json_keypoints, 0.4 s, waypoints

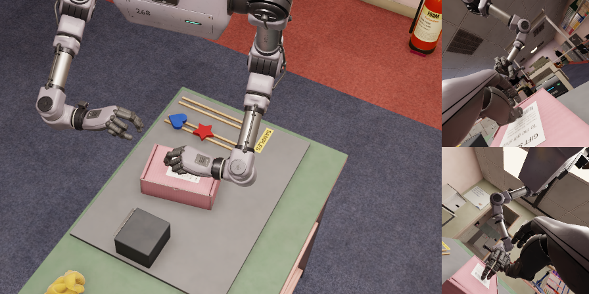R 108 -103 206, 2 84 -54, -9 53 84, 43, tips 15 18 124, 23 75 125, 5 75 125, -11 40 66, -27 38 59. L 112 16 105, -1 -72 -69, 1 69 -72, 9, tips 15 -37 123, 22 -61 125, 5 -61 125, -11 -40 66, -27 -37 59. Base. Camera 1208 355 1595, -62 -11 -77, -25 97 6
{"right": {"points": [105.2, -204.5, 270.7, 110.6, -119.9, 180.1, 104.6, -86.4, 232.8], "thumb": [15.0, 17.8, 124.3], "index": [23.1, 75.5, 125.4], "middle": [5.0, 75.4, 125.5], "ring": [-11.3, 39.9, 66.0], "little": [-27.1, 37.9, 59.1]}, "left": {"points": [113.2, 102.0, 188.1, 112.2, 25.7, 94.4, 111.8, 5.7, 115.1], "thumb": [15.1, -37.0, 123.1], "index": [21.7, -60.7, 125.5], "middle": [5.0, -60.9, 125.1], "ring": [-11.3, -40.0, 66.2], "little": [-27.0, -37.3, 59.5]}, "base": [0.0, 0.0, 0.000]}

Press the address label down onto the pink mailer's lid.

{"right": {"points": [104.9, -204.8, 270.6, 110.3, -120.2, 180.1, 104.3, -86.7, 232.6], "thumb": [15.2, 17.8, 124.3], "index": [22.7, 75.2, 126.1], "middle": [5.0, 75.0, 125.5], "ring": [-11.5, 40.4, 65.7], "little": [-27.2, 37.9, 59.2]}, "left": {"points": [112.3, 117.5, 215.0, 111.2, 44.4, 117.9, 110.7, 17.8, 145.5], "thumb": [15.1, -28.1, 125.5], "index": [21.6, -60.7, 125.5], "middle": [5.0, -60.8, 125.0], "ring": [-11.3, -40.1, 65.9], "little": [-27.0, -37.3, 59.2]}}
